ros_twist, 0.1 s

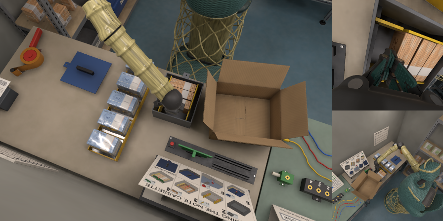R 665 23 95, -21 -1 -98, -98 -5 21, 0. Base. Camera 1053 152 1207, -31 -14 -94, -37 93 -2

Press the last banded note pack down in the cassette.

twist: {linear: {x: 0.000, y: -0.002, z: -0.110}, angular: {x: 0.00, y: 0.00, z: 0.00}}
gripper: {position: 0.000}
cmd_vel: {linear: {x: 0.000, y: 0.000}, angular: {z: 0.00}}
